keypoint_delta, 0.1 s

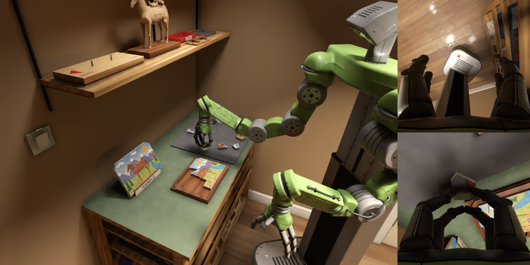R 30 798 1175, -5 100 -3, 67 1 -74, 27, tips 19 -20 147, 18 23 147, -18 6 142, -18 -5 141. L 272 771 554, 0 100 0, -63 0 78, 126, tips 18 74 147, 18 -74 147, -18 -74 147, -18 74 147. Base. Camera 1680, 1 52 85, 100 -1 0

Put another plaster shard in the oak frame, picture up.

R497499454509501477503500517t500520491i500471488m500488494r500512494 L500500500 B500500500
